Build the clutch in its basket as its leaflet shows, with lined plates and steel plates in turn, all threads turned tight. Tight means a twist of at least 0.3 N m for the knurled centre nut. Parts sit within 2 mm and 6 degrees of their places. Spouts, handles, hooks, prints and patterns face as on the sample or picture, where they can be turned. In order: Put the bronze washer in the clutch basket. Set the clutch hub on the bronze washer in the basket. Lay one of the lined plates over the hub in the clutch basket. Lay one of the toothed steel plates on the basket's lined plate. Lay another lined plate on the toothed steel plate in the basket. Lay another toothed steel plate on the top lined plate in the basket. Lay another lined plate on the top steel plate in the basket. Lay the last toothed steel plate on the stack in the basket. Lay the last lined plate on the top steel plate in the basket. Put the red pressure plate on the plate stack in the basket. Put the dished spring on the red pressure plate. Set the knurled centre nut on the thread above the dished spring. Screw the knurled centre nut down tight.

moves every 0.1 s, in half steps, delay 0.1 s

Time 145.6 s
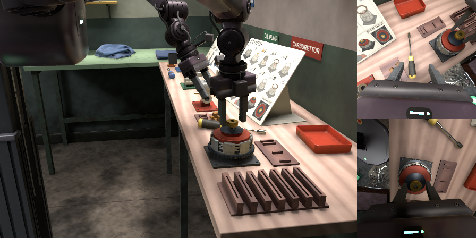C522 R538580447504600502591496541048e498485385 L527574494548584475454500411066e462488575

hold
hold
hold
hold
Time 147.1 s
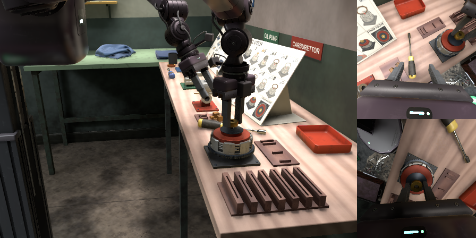C522 R537581446500600500580500560030e498482388 L527573494548584475454500411066e462487575

R496500498500602500500
R496500500500606498500e505510516
R496500500500606498494
R496500500500606500500e505502518
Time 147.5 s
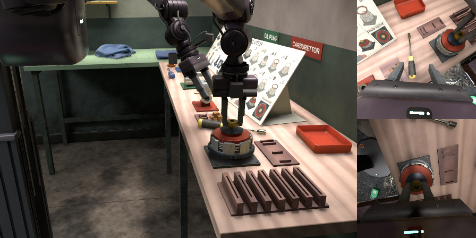C522 R537581446500600500599500489030e499484387 L527573493548584475454500411066e462487575

R496500498500606500500
R496500498500606498500e505504518
R496500498500608498500
R498500498500606498500e505504518
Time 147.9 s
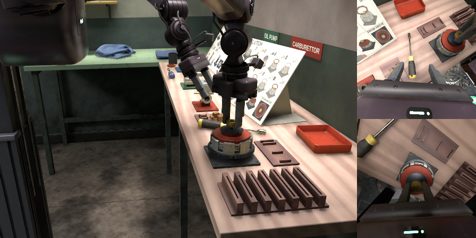C522 R537581446500600500552500415030e499485387 L527573494548584475454500411066e462487575

R498500498500606498500
R498500498500606498500e505502518
R498500498500608500500
R498500498500606500500e505498520
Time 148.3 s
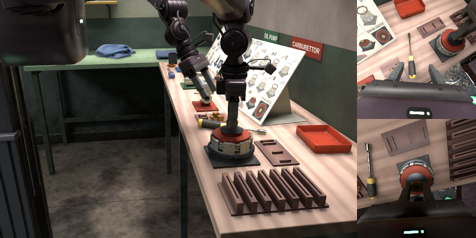C522 R537581446500600500484500401030e499485387 L527573494548584475454500411066e462487575

R498500498500606498500
R498500498500606498500e505508516
R496500498500606500500e505508516
R496500498500606500500e505502518
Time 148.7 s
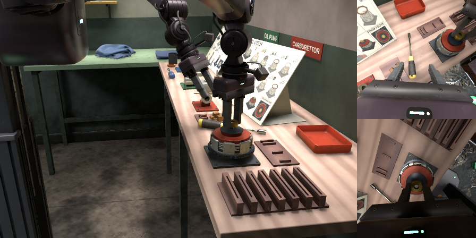C522 R537581446500600500418500443030e499485387 L527573494548584475454500411066e462487575

R496500498500606500500e505504518
R496500498500606500500e505504518
R496500498500606500500e505504518
R496500498500608500500e505504518
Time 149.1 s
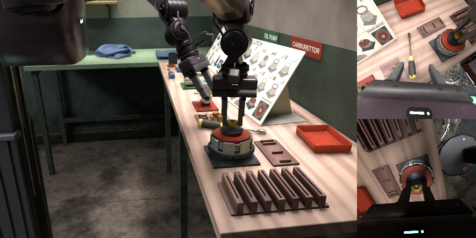C522 R537581446500600500402500520030e499484387 L527573494548584475454500411066e462487575

R496500498500606500500e505508516
R496500498500606500500e505508516
R496500498500606500500e505508516
R496500498500600500500
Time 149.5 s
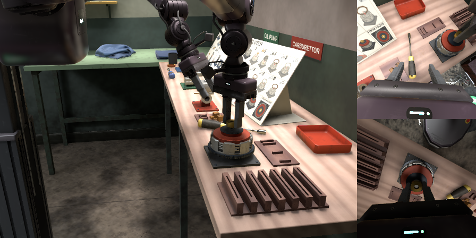C522 R537581446500600500447500585030e499484387 L527573494548584475454500411066e462487575

R496500498500562500500
R496500498500522500500
hold
hold
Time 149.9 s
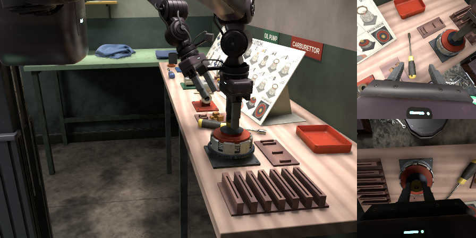C522 R537581446500600500482500598030e499486386 L527573494548584475454500411066e462487575

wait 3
R496498498
hold
hold
R496498498500522500514
R496498498500534500500
R496498498500484500500e505496520
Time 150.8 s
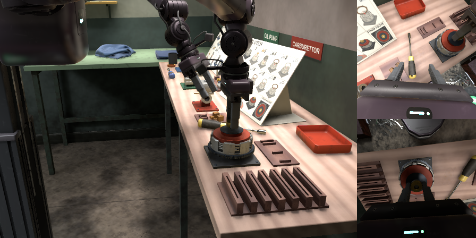C522 R537581446500600500493500600030e499487386 L527573494548584475454500411066e462487575

R496500498500424500500
R496500500500396500500
R496500500500390500500e505480528
R496500500500392500500
